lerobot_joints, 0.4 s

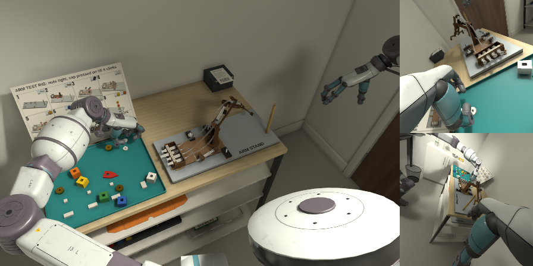R joints -22 127 52 65 149 -82 -83, 805 -450 222, 0 1 -100, 9 100 1, 119, tips 21 -14 152, 30 130 154, 6 130 155. L joints 124 65 -91 82 119 -63 -54, 796 422 46, 0 0 -100, -45 89 0, 17, tips 24 -32 134, 26 -85 135, 9 -54 93. Torso joints 292. Base. Camera -36 240 1015, 66 -9 -75, -10 -99 4
{"right_j1.pos": -22.5, "right_j2.pos": 127.1, "right_j3.pos": 52.3, "right_j4.pos": 64.9, "right_j5.pos": 148.6, "right_j6.pos": -82.1, "right_j7.pos": -82.8, "right_grip.pos": 100, "right_thumb_x.pos": 21.3, "right_thumb_y.pos": -13.6, "right_thumb_z.pos": 151.9, "right_index_x.pos": 29.9, "right_index_y.pos": 129.6, "right_index_z.pos": 153.6, "right_middle_x.pos": 5.8, "right_middle_y.pos": 130.3, "right_middle_z.pos": 154.5, "left_j1.pos": 124.0, "left_j2.pos": 65.0, "left_j3.pos": -91.4, "left_j4.pos": 82.1, "left_j5.pos": 118.7, "left_j6.pos": -62.9, "left_j7.pos": -54.1, "left_grip.pos": 14, "left_thumb_x.pos": 24.2, "left_thumb_y.pos": -32.3, "left_thumb_z.pos": 133.7, "left_index_x.pos": 25.7, "left_index_y.pos": -84.7, "left_index_z.pos": 135.5, "left_middle_x.pos": 8.7, "left_middle_y.pos": -54.4, "left_middle_z.pos": 93.0, "t1.pos": 292.0, "forward.pos": 0.0, "left.pos": 0.0, "turn_left.pos": 0.0}

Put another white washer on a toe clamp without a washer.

{"right_j1.pos": -22.5, "right_j2.pos": 127.1, "right_j3.pos": 52.3, "right_j4.pos": 64.9, "right_j5.pos": 148.6, "right_j6.pos": -82.1, "right_j7.pos": -82.8, "right_grip.pos": 100, "right_thumb_x.pos": 21.2, "right_thumb_y.pos": -13.5, "right_thumb_z.pos": 151.9, "right_index_x.pos": 30.0, "right_index_y.pos": 129.5, "right_index_z.pos": 153.6, "right_middle_x.pos": 5.7, "right_middle_y.pos": 130.2, "right_middle_z.pos": 154.5, "left_j1.pos": 123.1, "left_j2.pos": 65.7, "left_j3.pos": -91.1, "left_j4.pos": 80.9, "left_j5.pos": 119.2, "left_j6.pos": -63.1, "left_j7.pos": -55.7, "left_grip.pos": 14, "left_thumb_x.pos": 24.3, "left_thumb_y.pos": -32.1, "left_thumb_z.pos": 133.7, "left_index_x.pos": 25.8, "left_index_y.pos": -84.8, "left_index_z.pos": 135.4, "left_middle_x.pos": 8.7, "left_middle_y.pos": -54.3, "left_middle_z.pos": 92.4, "t1.pos": 292.2, "forward.pos": -0.1, "left.pos": 0.1, "turn_left.pos": 0.0}
